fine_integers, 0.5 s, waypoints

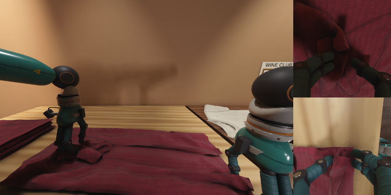R 376 -233 29, 3 0 -100, -100 1 -3, 34, tips 0 -26 146, 12 25 147, -12 25 147. L 503 253 41, -4 0 -100, 100 0 -4, 30, tips 0 24 145, 12 -23 146, -12 -23 146. Base. Head 0 14. Camera 201 0 288, 97 0 -24, 0 -100 0
37635,-23259,2947,-21932,22158,-366,3384,0,-2588,14588,1151,2512,14672,-1152,2499,14691,50297,25309,4078,-22015,-22039,508,3030,0,2448,14526,1151,-2293,14624,-1152,-2291,14608,0,0,0,13,2435

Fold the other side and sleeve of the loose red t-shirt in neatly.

38544,-23261,2978,-21628,21850,-1187,3285,0,-2523,14612,1152,2463,14687,-1152,2462,14706,50766,25325,4551,-22212,-22219,95,2947,0,2359,14538,1151,-2282,14607,-1152,-2267,14591,20,-1,0,13,2409
